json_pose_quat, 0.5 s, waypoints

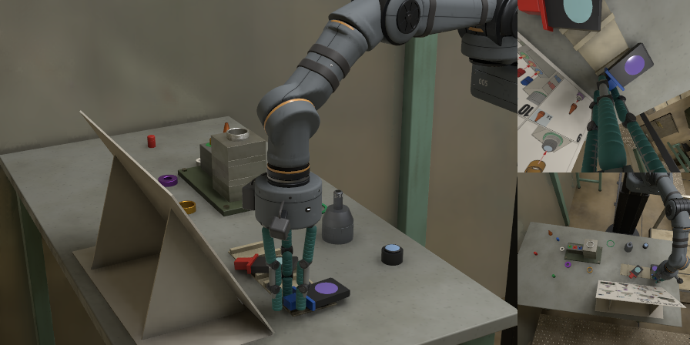R 687 174 30, 2 2 -100, -99 -11 -2, 26. Camera 1237 1213 719, -40 -83 -38, -90 44 -2
{"arm": {"position": [0.687, 0.174, 0.030], "rotation": [0.013, -0.746, 0.666, 0.000], "gripper": 0.026}}

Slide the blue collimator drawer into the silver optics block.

{"arm": {"position": [0.584, 0.156, 0.137], "rotation": [0.010, -0.900, 0.437, 0.000], "gripper": 0.001}}
